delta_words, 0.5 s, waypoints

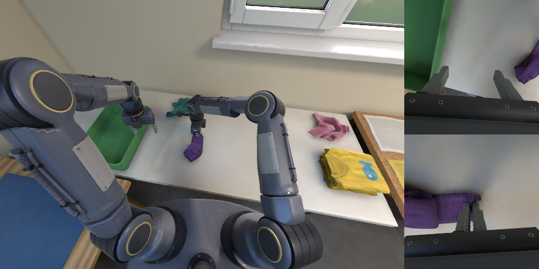R -25 705 497, 1 100 0, 12 0 99, 5. L -256 566 414, 1 100 0, 100 -1 7, 81. Base. Head 3 55. Camera 727, 0 82 57, 100 0 0

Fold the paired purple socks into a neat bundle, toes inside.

R left 2 up 35 near 15 cw 1 open 2 L right 0 B500500500
